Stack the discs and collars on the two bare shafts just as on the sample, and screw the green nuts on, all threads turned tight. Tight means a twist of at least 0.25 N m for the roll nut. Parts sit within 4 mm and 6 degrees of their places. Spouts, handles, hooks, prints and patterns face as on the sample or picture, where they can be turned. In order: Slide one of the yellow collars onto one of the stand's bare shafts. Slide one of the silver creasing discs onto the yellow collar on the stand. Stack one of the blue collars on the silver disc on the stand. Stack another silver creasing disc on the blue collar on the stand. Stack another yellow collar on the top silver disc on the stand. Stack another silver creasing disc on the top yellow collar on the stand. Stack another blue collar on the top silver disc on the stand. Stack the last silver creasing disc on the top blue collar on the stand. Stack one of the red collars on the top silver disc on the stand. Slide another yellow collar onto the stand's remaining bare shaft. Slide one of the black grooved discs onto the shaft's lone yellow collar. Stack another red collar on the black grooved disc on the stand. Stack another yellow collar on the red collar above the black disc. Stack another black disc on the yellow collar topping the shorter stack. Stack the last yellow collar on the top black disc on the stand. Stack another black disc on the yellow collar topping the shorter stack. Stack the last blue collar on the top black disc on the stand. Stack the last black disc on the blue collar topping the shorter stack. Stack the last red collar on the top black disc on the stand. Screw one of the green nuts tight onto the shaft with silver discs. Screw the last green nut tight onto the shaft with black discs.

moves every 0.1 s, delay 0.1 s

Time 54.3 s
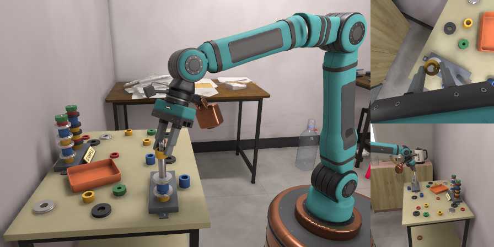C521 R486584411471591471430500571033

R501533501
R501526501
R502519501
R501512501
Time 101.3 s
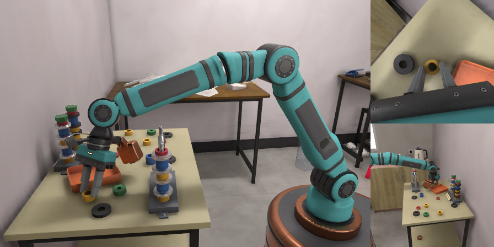C521 R432616417479591465414500550033

R536447516
R542446518
R545447519
R546447520
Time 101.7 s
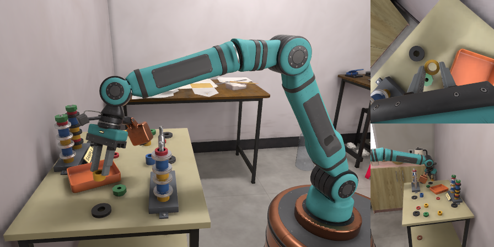C521 R442600421479591465414499551033

R547448520
R547448521
R548449521
R548450521
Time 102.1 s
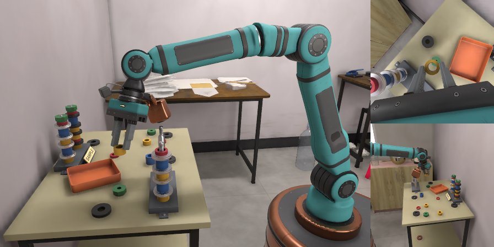C521 R457584427479591465414499550033

R549453521
R549458521
R546470520
R541483518
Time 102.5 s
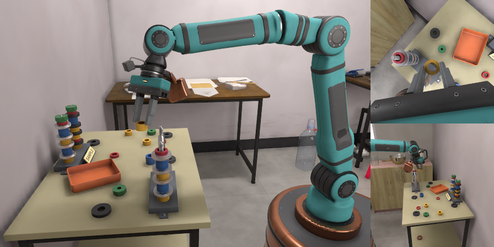C521 R473568434479591465414499551033

R529497512
R517507507
R508509503
R503505502
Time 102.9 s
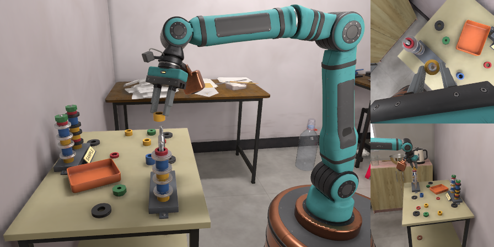C521 R483566438479591465414499550033

hold
hold
hold
R501507500
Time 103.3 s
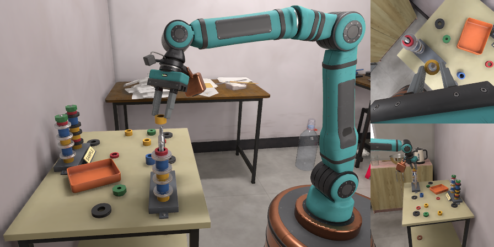C521 R484567439479591465414500550033

R501515500
R501522500
R501525501
R502527501
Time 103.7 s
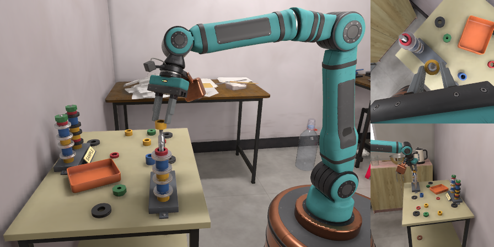C521 R484572439479591465414500550033

R501530501
R501536501
R501543501
R501549501
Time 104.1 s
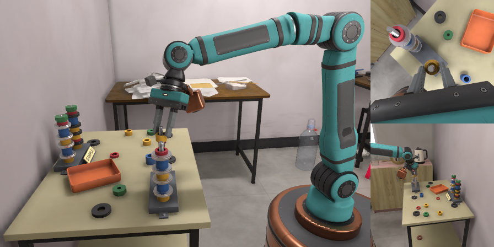C521 R484583439479591465414500550033

R501552501499500499500
R501551500
R501547501
R501539501
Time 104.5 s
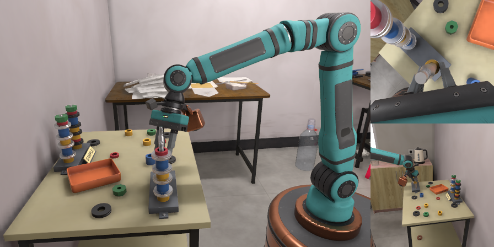C521 R484600439480591464414501550033

R501531501
R501522501
R501515501
R501508500
